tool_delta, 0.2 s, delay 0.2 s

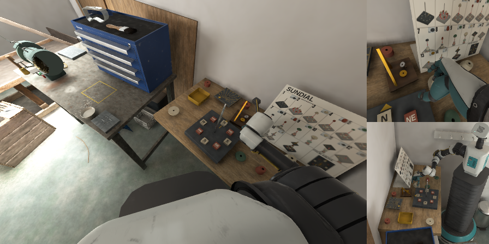R 368 590 370, -15 91 39, 99 13 7, 44, tips 15 6 125, 15 87 125, 6 43 74, -10 41 66, -22 39 60. Base. Camera 679, 0 82 57, 100 0 0

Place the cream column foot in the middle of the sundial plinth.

R453527497466515535501t500500500i500500500m500500500r500500500l500500500 B500500500
